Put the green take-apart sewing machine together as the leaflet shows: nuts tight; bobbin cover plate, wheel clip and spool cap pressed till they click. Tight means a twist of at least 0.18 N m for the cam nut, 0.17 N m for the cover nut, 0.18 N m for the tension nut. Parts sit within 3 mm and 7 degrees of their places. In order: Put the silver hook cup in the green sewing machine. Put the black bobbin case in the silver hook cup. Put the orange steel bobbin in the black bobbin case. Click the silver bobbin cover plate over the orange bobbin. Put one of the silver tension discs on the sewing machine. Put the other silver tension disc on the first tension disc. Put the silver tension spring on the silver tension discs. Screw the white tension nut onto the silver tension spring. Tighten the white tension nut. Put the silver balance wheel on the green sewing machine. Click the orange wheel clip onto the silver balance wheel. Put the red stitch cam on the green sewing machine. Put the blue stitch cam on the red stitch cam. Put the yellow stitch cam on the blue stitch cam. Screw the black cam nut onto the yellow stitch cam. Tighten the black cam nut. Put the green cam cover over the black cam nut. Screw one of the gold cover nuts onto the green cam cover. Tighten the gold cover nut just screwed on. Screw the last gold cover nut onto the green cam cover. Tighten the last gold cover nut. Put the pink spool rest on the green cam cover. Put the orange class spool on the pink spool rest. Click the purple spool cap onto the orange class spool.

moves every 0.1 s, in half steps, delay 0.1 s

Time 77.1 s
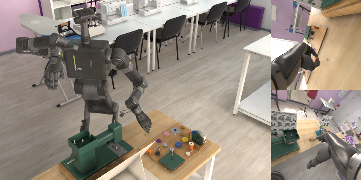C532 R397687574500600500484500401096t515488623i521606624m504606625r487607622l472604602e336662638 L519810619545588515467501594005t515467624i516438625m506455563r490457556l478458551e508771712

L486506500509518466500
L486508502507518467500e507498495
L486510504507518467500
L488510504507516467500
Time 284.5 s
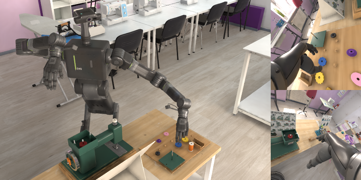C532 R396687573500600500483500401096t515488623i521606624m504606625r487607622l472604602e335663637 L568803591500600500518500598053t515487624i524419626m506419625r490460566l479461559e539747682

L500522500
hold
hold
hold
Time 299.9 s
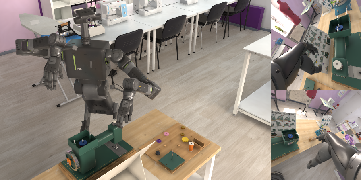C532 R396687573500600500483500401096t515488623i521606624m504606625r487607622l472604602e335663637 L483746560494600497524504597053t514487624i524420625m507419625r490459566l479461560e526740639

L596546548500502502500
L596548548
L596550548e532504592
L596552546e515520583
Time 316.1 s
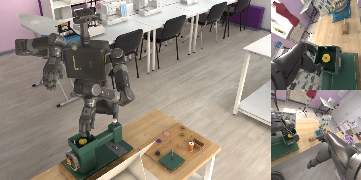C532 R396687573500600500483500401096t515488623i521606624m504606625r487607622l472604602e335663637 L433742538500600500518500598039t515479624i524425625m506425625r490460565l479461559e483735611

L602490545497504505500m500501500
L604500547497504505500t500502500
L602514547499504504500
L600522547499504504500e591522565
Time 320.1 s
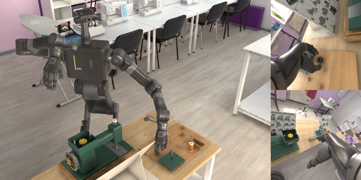C532 R396687573500600500483500401096t515488623i521606624m504606625r487607622l472604602e335663637 L534810572500600500517500598039t515480624i524426625m506426625r490460566l479461560e531756672

L500512502
L498518500
L498518500
L498516502
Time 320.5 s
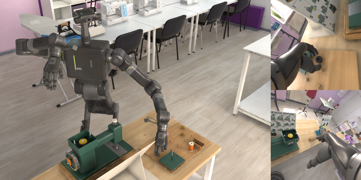C532 R396687573500600500483500401096t515488623i521606624m504606625r487607622l472604602e335663637 L534813572500600500517500598039t515480624i524426625m506426625r490460566l479461560e530757672

L500512502
L498506502
hold
hold
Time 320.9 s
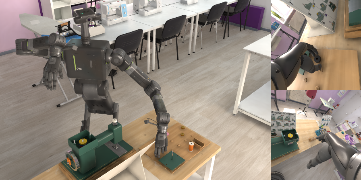C532 R396687573500600500483500401096t515488623i521606624m504606625r487607622l472604602e335663637 L534815572500600500517500598038t515480624i524426625m506426625r490460566l479461560e529758671

hold
Lt500495500i500505500m500505500
Lt500490500i500510500m500510500
Lt500496500i500501500m500501500
Lt500489498i499505499m500504499r500500498l500500498
Lt501483495i499507498m500506497r500500497
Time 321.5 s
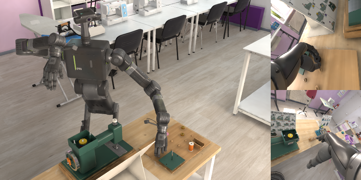C532 R396687573500600500483500401096t515488623i521606624m504606625r487607622l472604602e335663637 L534815572500600500517500598026t515474624i524433625m506433625r490460566l479461560e529758672

Lt501483495i499509498m500509497l501500497
Lt501491498i500506499m500505499r500500497
Lm500505499r500500497l501499498
Ll501500498
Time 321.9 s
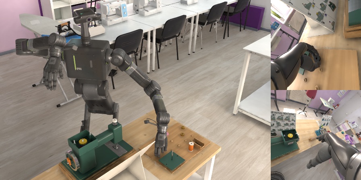C532 R396687573500600500483500401096t515488623i521606624m504606625r487607622l472604602e335663637 L534816572500600500517500598022t515470623i524433625m506433624r490460563l479461557e529758672

Lr500500497l500500498
hold
Lr500499497l500500498
hold
L498494502r500499498l500499498
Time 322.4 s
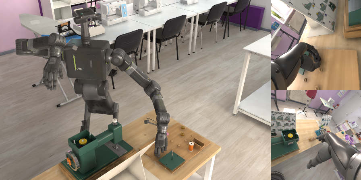C532 R396687573500600500483500401096t515488623i521606624m504606625r487607622l472604602e335663637 L534816572500600500517500598022t515471624i524433625m506433625r490460559l479460554e529758672

L498480502
L498460502
L490438503r499499499l500499499
L481422507500498502500
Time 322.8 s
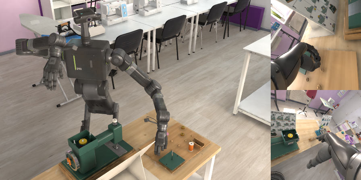C532 R396687573500600500483500401096t515488623i521606624m504606625r487607622l472604602e335663637 L534811572500600500517500598022t515471624i524433625m506433625r490459557l479459552e530757672

L467408507501494506500
L456402503503490508500t501490497r500499499
L443396495503488510500t501488497i499506499m500506498
L435398488504486512500t502486496i499507498m500507498r500499499
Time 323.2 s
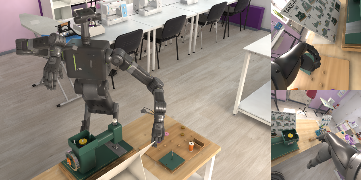C532 R396687573500600500483500401096t515488623i521606624m504606625r487607622l472604602e335663637 L527793573496600501513499599022t515470624i524433625m506433625r490458556l478459551e534753674

L432404478504486512500
L429408471506486511500t502485496i498508498m500508498
L425412463505484509500m500508497e485490427
L425416459505484509500e473492419
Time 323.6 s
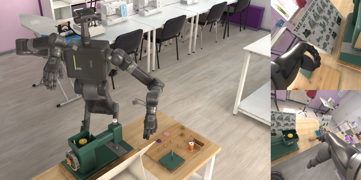C532 R396687573500600500483500401096t515488623i521606624m504606625r487607622l472604602e335663637 L513774568488599503503497600022t516470624i524434625m506434625r490457556l478459551e534749666

L422422455503484508500
L419424450503484506500
L415432446505482503500
L415436446504482501500
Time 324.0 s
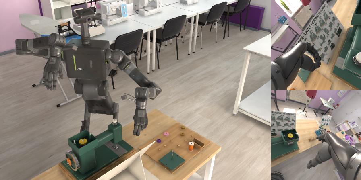C532 R396687573500600500483500401096t515488623i521606624m504606625r487607622l472604602e335663637 L497759558483599505491494599022t516470624i523434625m506434625r490457556l478459551e528747648

L410440443502482500500t500490498i500506499m500505499
L410444443499482496500
L406450444499482494500t500489497
L403456446499482492500
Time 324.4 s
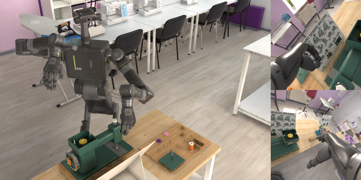C532 R396687573500600500483500401096t515488623i521606624m504606625r487607622l472604602e335663637 L480748546484599505478492597022t516471624i524434625m507434625r490457556l478459551e514743629

L397464449500482490500
L391470452498484488500
L386478459498484488500
L386490469496484488500t500488496i499506498m499506497
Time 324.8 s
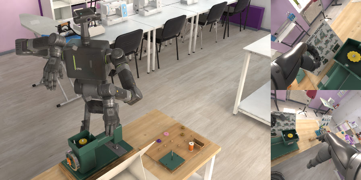C532 R396687573500600500483500401096t515488623i521606624m504606625r487607622l472604602e335663637 L460742536490599503467494594022t516471624i524434626m507434625r490457556l478459551e495735615

L384502485496486488500t500486496i499507498m499507497
L387512499497488490500t500490497i499505498m500505498
L401520515497490492500t501489497
L422524522497492492500
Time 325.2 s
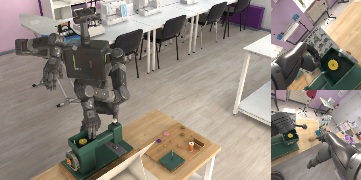C532 R396687573500600500483500401096t515488623i521606624m504606625r487607622l472604602e335663637 L437743533497600501457498590022t515471624i524434625m506434625r490457556l478459551e476731609

L449528524i499505499
L471524519500496498500
L487514510500498500500
hold
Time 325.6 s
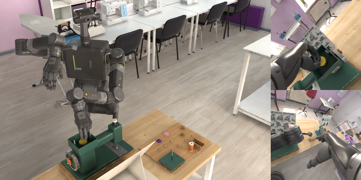C532 R396687573500600500483500401096t515488623i521606624m504606625r487607622l472604602e335663637 L428748536500600500454500589022t515471624i524434625m507434625r490457556l478459551e468733609

hold
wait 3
L503498504
hold
hold
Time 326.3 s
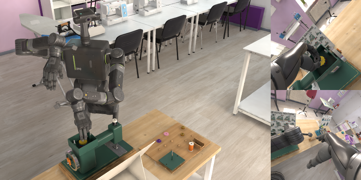C532 R396687573500600500483500401096t515488623i521606624m504606625r487607622l472604602e335663637 L428749536500600500454500589022t515471624i524434625m507434625r490457556l478459551e467734610

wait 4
L501500504
L501504504
L501508504
L499506504
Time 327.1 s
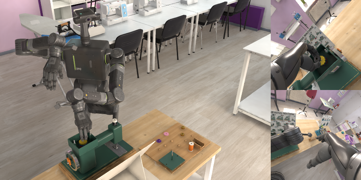C532 R396687573500600500483500401096t515488623i521606624m504606625r487607622l472604602e335663637 L428750537500600500454500589022t515471624i524434625m507434625r490457556l478459551e468734610

L499506504
L500506502
L500508502
L500508502
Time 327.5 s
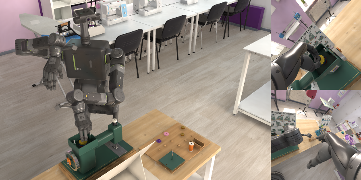C532 R396687573500600500483500401096t515488623i521606624m504606625r487607622l472604602e335663637 L428751537500600500454500589022t515471624i524434625m507434625r490457556l478459551e468735610

L500508502
L500506502
L501506504
L501502504
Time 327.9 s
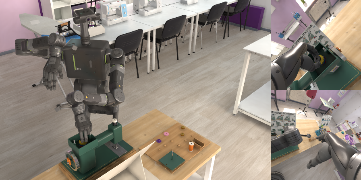C532 R396687573500600500483500401096t515488623i521606624m504606625r487607622l472604602e335663637 L428753537500600500454500589022t516471624i524434625m507434625r490457556l478459551e468736611

Lt501488497m499506498
L500498502t501486496i499507498m499507497
hold
hold
Lm500507498
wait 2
Lt500493498i500503499m500503499
L500498502t500501500i500501500m500500499
Li500499500m500499500
L498498498t500501500i500498500m500498500
L489498479t500502500i500497500m500498500
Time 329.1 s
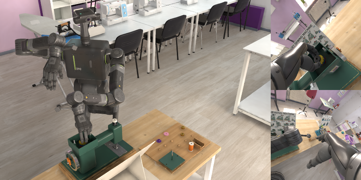C532 R396687573500600500483500401096t515488623i521606624m504606625r487607622l472604602e335663637 L428753536500600500454500589024t516473624i524433625m506433624r490457556l478459551e468736611

L485498466t500502500m500497500
L518496487m500499500
L554496522
L546498552t499495499
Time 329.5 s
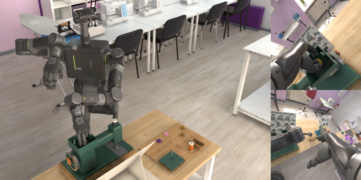C532 R396687573500600500483500401096t515488623i521606624m504606625r487607622l472604602e335663637 L427753533500600500455500589034t517479625i524431625m506430625r490457556l478459551e465734610

L509500557t495492498
L455500525t498496499r500501501l500501501
L429498483t499501500m500499500r500503503l500501504
L444498454
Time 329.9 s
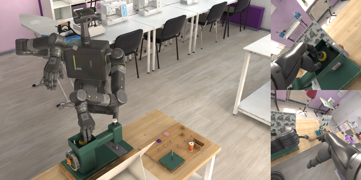C532 R397687573500600500483500401096t515488623i521606624m504606625r487607622l472604602e335663637 L430754540500600499453501588031t516474623i524426626m506431625r490458556l478459551e470739612

L486498451i500506499r500500502l501501503
L544498483i500501500r500500501
L574496523t500501500r500500502l501501502
L553498555i500499500l501501502e561536515
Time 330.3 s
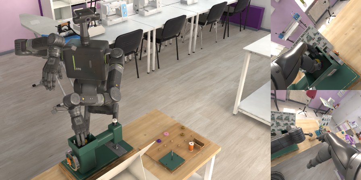C532 R395687573501600500483500401096t515488623i521606624m504606625r487607622l472604602e335663637 L426753532501600500454500589031t516476624i524431625m506430625r490460559l478460555e464734610

L511500557t493496500m500499501r500500502l500500502
L453500523r500500502l500500502
L424498481t499500500r500500502
L442498452i500503500r500500502
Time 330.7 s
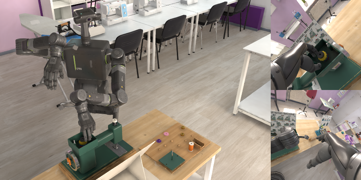C532 R397687573500600500483500401096t515488623i521606624m504606625r487607622l472604602e335663637 L431754541500600500453500589034t515477624i524426625m506429625r490460562l478461557e470739612

L488498451i500505500r500500502
L546498483i500501500r500500502
L576496523r500500502l500500501
L551498555
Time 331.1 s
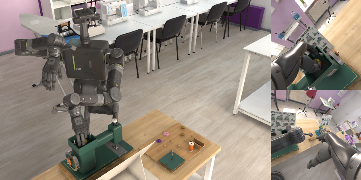C532 R395687573501600500483500401096t515488623i521606624m504606625r487607622l472604602e335663637 L426753532501600500454500589033t515478624i524430625m506429625r490460564l478461558e465734610

L509500557t495496500
L451502524m500499500
L424500479t500499500
L442498450
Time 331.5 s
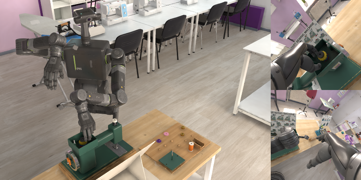C532 R397687573500600500483500401096t515488623i521606624m504606625r487607622l472604602e335663637 L431754541500600499453501588035t515478625i523426626m506429625r490460565l478461559e470739612

L488498449i500506500
L546496483i500501500e536494495
L574496523
L551498555
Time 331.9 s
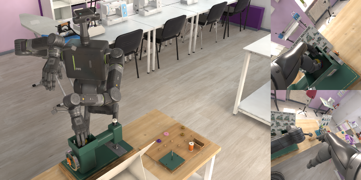C532 R395687573501600500483500401096t515488623i521606624m504606625r487607622l472604602e335663637 L426754532501600500454500589033t516477624i524430626m506430625r490460565l478461559e465734610

L511500557t494496499
L453502523
L424498481t500499500r500500501
L442498450
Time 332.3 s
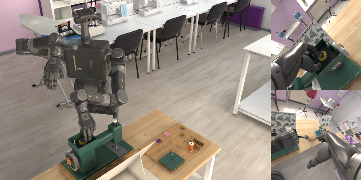C532 R397687573500600500483500401096t515488623i521606624m504606625r487607622l472604602e335663637 L431754541500600500454501589034t514477624i523427626m506429625r490460565l478461559e470739612

L488498449i500506499
L546498483i500501500
L574496523
L549498555t499500500
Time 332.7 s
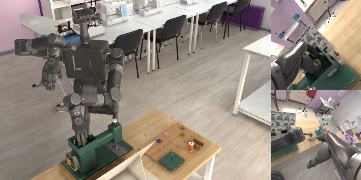C532 R395687573501600500483500401096t515488623i521606624m504606625r487607622l472604602e335663637 L426754532500600500454500589032t516477624i524430625m506430625r490460566l478461559e465734610

L509500557t494496499
L451502524e469496499
L424500479t499499500
L444498450
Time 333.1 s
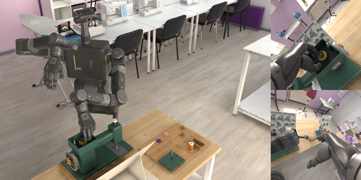C532 R397687573500600500483500401096t515488623i521606624m504606625r487607622l472604602e335663637 L430754541500600499453501588034t515477624i523426626m506429625r490460566l478461559e470739612

L488498451i500506499
L546496483t501500500i500501500
L574496523
L551498555
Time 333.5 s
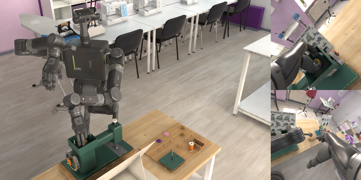C532 R395687573501600500483500401096t515488623i521606624m504606625r487607622l472604602e335663637 L426754532500600500454500589033t516477625i524430625m506430625r490460566l478461559e465734610

L509500555t494496500
L451502522
L424500479t499500500
L442498452
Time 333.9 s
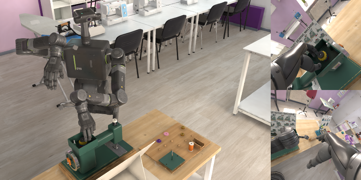C532 R397687573500600500483500401096t515488623i521606624m504606625r487607622l472604602e335663637 L431754541500600499453501589034t515477625i523426626m506429625r490460566l478461559e470739612

L488498451i500506499
L546496483i500501500
L574496523e570524507
L551498553
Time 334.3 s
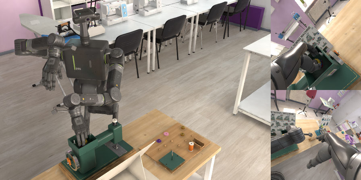C532 R395687573501600500483500401096t515488623i521606624m504606625r487607622l472604602e335663637 L426754532500600500454500589033t515478625i524430625m506430625r490460566l478461559e465734610

L509500555t495496499
L451502524
L422500482t500499500
L442498450
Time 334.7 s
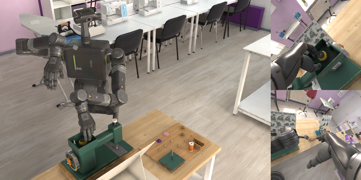C532 R397687573500600500483500401096t515488623i521606624m504606625r487607622l472604602e335663637 L431754541500600500454500589034t514477624i523426626m506429625r490460566l478461559e471739612

L488498449i500506499
L546496483i500501499
L575496525
L551498555i500499500
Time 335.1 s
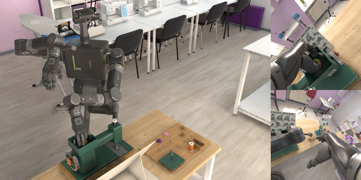C532 R395687573501600500483500401096t515488623i521606624m504606625r487607622l472604602e335663637 L426754532500600500454500589032t515477625i524430625m506430625r490460566l478461559e465734610

L511500555
L453502521
L424500481
L444498452
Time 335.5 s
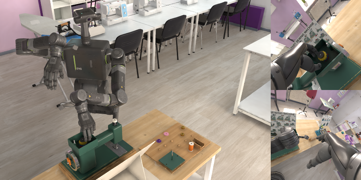C532 R397687573500600500483500401096t515488623i521606624m504606625r487607622l472604602e335663637 L430754541500600499454501589035t515477625i523426626m506429625r490460566l478461559e470739612

L488498449i500506500
L546496481i500502500e536494495
L576496519
L565498530
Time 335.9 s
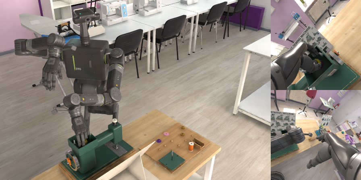C532 R395687573501600500483500401096t515488623i521606624m504606625r487607622l472604602e335663637 L426754532500600500454500589032t515477625i524430626m506430625r490460566l478461559e465734610

Li500499500
Lt497496499m500496501
L502506498t500499500
Lm500493502
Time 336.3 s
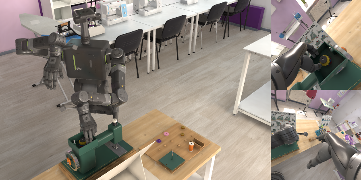C532 R396687574500600500483500401096t515488623i521606624m504606625r487607622l472604602e335663637 L434753536500600499455501589031t515477624i524429625m507434624r490460566l478461559e472737611

L494506515m500492503
L484506539m500491503
L459506535m500492503
L430502503m500497501
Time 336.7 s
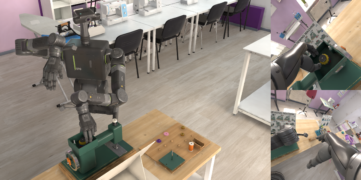C532 R396687573500600500483500401096t515488623i521606624m504606625r487607622l472604602e335663637 L433753539501600499454501589034t515477625i524429626m506427626r490460566l478461559e473738612

L434496466m500502499
L465496447i501506499m500505498
L521496462
L567496502i500501500
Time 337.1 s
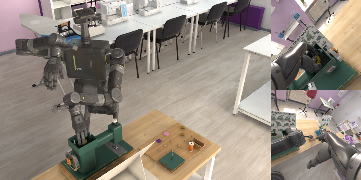C532 R396687573500600500483500401096t515488623i521606624m504606625r487607622l472604602e335663637 L424754534500600500454500589035t515477625i524429625m506427626r490460566l478461559e463734610

L567498540
L533500560e545532515
L480500542t496496499m500497501
L432500502
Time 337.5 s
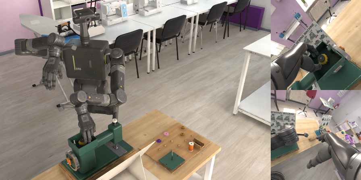C532 R396687573500600500483500401096t515488623i521606624m504606625r487607622l472604602e335663637 L432754539500600500454500589033t516478625i524429625m506430625r490460566l478461559e472739612

L429498462
L461498445t500501500
L517496463m500504499
L567496504
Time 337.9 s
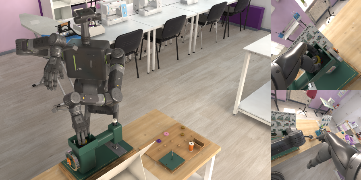C532 R396687573500600500483500401096t515488623i521606624m504606625r487607622l472604602e335663637 L423754534500600500454500589033t514477624i524429626m506428626r490460566l478461559e463734610

L567496542
L533498560t496498500
L480500542t497496499m500497501
L431500500t500498500
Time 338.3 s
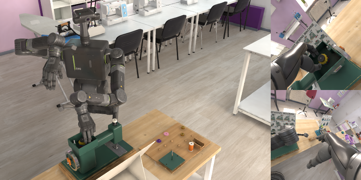C532 R396687573500600500483500401096t515488623i521606624m504606625r487607622l472604602e335663637 L433754539500600500454500589034t515479625i524429626m506430625r490460566l478461559e472739612

L431498462
L461498445
L515496463m501504499e508476489
L565496504
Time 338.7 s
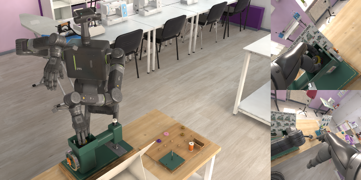C532 R396687573500600500483500401096t515488623i521606624m504606625r487607622l472604602e335663637 L424754534500600500454500589033t515477624i524429626m506428626r490460566l478461559e463734610

L561496529t500501500
L516500528
L481500511500492500500t494495499m499497501
L472500504502480500500
